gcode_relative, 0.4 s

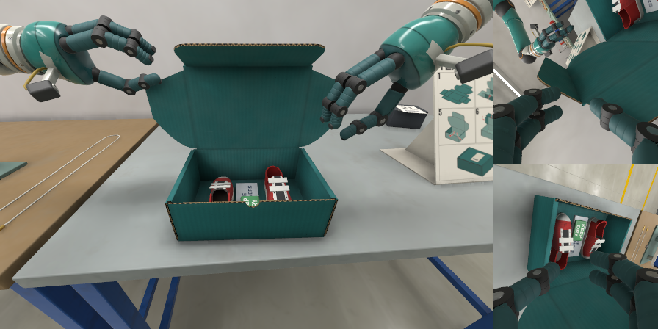R 475 -148 966, -1 61 -79, -30 75 58, 31, tips 0 -26 145, 12 23 146, -12 22 147. L 535 162 1040, 17 -98 -13, 58 21 -79, 30, tips 0 24 145, 12 -24 146, -12 -22 146. Base. Head 0 32. Camera 198 0 1061, 85 0 -52, 0 -100 0

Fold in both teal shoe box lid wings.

T1 G91 G1 X32.5 Y-36.0 Z29.5 A1.6 B-9.2 C12.6 S29.9
T2 G91 G1 X11.3 Y21.7 Z-0.4 A12.0 B-6.1 C-9.1 S29.2
